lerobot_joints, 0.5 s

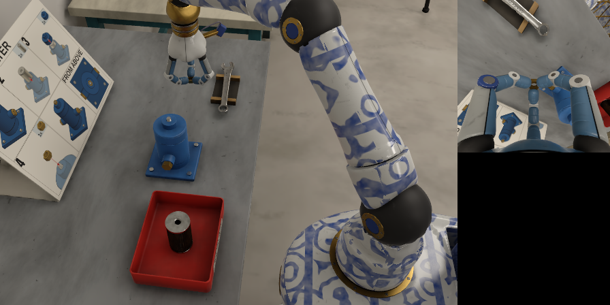R joints 50 43 14 66 -11 72 -134, 483 -388 136, -1 -2 -100, -14 99 -2, 12, tips 0 -13 132, 12 7 132, -12 7 132. Torso joints 528. Base. Camera 281 442 861, 8 -64 -76, -99 -13 0
{"j1.pos": 49.6, "j2.pos": 43.0, "j3.pos": 14.0, "j4.pos": 65.5, "j5.pos": -11.4, "j6.pos": 72.3, "j7.pos": -133.8, "grip.pos": 8, "thumb_x.pos": 0.0, "thumb_y.pos": -13.3, "thumb_z.pos": 131.8, "index_x.pos": 12.2, "index_y.pos": 6.9, "index_z.pos": 131.9, "middle_x.pos": -12.5, "middle_y.pos": 6.8, "middle_z.pos": 131.8, "t1.pos": 528.1, "forward.pos": 0.0, "left.pos": 0.0, "turn_left.pos": 0.0}

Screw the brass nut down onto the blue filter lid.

{"j1.pos": 45.1, "j2.pos": 33.2, "j3.pos": 17.9, "j4.pos": 75.4, "j5.pos": -11.4, "j6.pos": 73.1, "j7.pos": -135.2, "grip.pos": 0, "thumb_x.pos": 0.0, "thumb_y.pos": -6.9, "thumb_z.pos": 127.6, "index_x.pos": 3.0, "index_y.pos": 1.5, "index_z.pos": 124.8, "middle_x.pos": -3.1, "middle_y.pos": 1.4, "middle_z.pos": 124.5, "t1.pos": 528.1, "forward.pos": 0.0, "left.pos": 0.0, "turn_left.pos": 0.0}
